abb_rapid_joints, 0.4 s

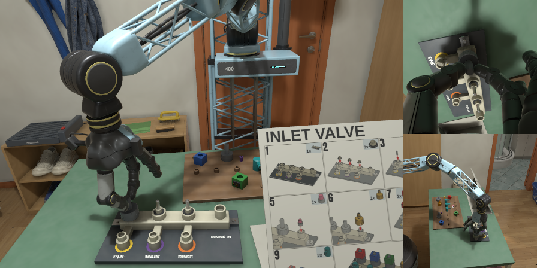R joints 1 70 -45 59 44 71 150, 868 -293 91, -7 3 -100, -98 19 7, 12, tips 0 -19 175, 30 95 176, 0 16 177, -30 99 175. Torso joints 555. Base. Camera 1335 -63 458, -90 -10 -42, -9 99 -6
MoveAbsJ [0.6,69.8,-44.8,58.5,44.4,71.2,150.3], vmax, fine, tool0;
g_MoveTo 12.2;
Set_thumb [0.0,-19.1,175.3];
Set_index [30.3,95.4,175.6];
Set_middle [0.0,16.3,177.4];
Set_ring [-30.3,98.9,175.0];
Set_torso [554.6];
Set_base [0.0,0.0,0.0];

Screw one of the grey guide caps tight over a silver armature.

MoveAbsJ [0.8,68.2,-41.4,59.9,39.3,67.6,120.0], vmax, fine, tool0;
g_MoveTo 27.1;
Set_thumb [0.0,-29.0,175.5];
Set_index [30.3,108.4,168.6];
Set_middle [0.0,25.7,177.5];
Set_ring [-30.3,110.6,168.2];
